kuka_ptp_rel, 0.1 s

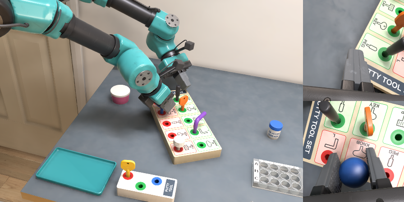R joints -19 63 74 -14 18 166, 815 45 67, 43 37 -82, 65 -76 0, 38. L joints 3 67 47 42 43 91, 888 169 52, 48 -66 -58, -81 -59 0, 0. Camera 763 -773 673, 1 80 -59, 100 1 4

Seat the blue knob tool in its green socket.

R: PTP_REL {A1 -0.31, A2 -0.88, A3 -0.50, A4 0.51, A5 1.39, A6 -0.32}
R: GRIP(28.1)
